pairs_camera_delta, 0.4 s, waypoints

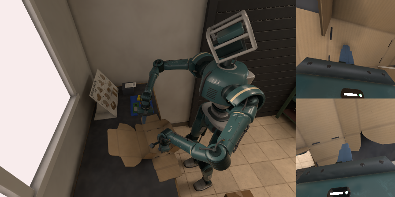R -32 176 1131, -10 89 44, -96 2 -27, 0. L 82 341 1025, -12 64 76, -22 -76 61, 0. Base. Camera 944, -6 -77 -64

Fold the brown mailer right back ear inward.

R: position x=-87 y=+23 z=+32 rotation rx=-1.0 ry=-1.6 rz=+2.0 | L: position x=+0 y=+11 z=+8 rotation rx=-0.3 ry=+0.1 rz=+0.3 | base forward=+0 left=+0 turn_left=+0.0
